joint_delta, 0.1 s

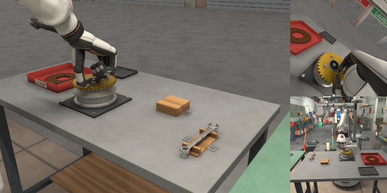R joints 11 -9 132 19 27 -45, 533 -28 82, 0 -1 -100, 99 12 0, 8, tips 25 45 155, 25 88 157, 9 62 105, -14 58 94, -30 56 85. Torso joints 409. Base. Camera 18 -751 409, 66 64 -39, 69 -73 -1

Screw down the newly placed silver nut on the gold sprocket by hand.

R535524476607576258500t500500500i500499500m500500500l500500500 B500500500
